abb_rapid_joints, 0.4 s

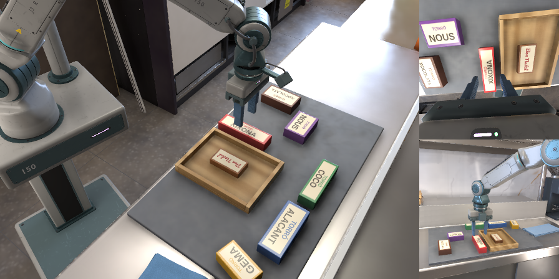R joints -43 35 3 88 -3 57 33, 460 395 89, 0 -1 -100, 24 -97 1, 49. Torso joints 543. Camera 911 -83 680, -54 44 -72, 64 77 -1
MoveAbsJ [-42.6,34.9,3.2,88.4,-2.7,56.9,32.9], vmax, fine, tool0;
g_MoveTo 48.9;
Set_torso [542.6];

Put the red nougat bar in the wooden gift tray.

MoveAbsJ [-42.8,35.6,3.2,87.8,-3.0,56.9,32.9], vmax, fine, tool0;
